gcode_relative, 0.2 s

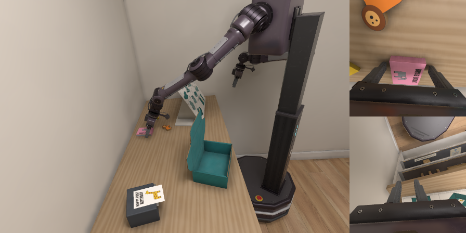R 295 -107 962, 23 11 -97, -44 90 0, 30. L 553 559 837, 33 24 -91, -58 81 0, 101. Base. Camera -285 1129 1494, 62 -61 -50, -74 -66 -11

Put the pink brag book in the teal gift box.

T2 G91 G1 X-0.5 Y-0.4 Z0.3 A-0.1 B0.1 C0.5 S68.7
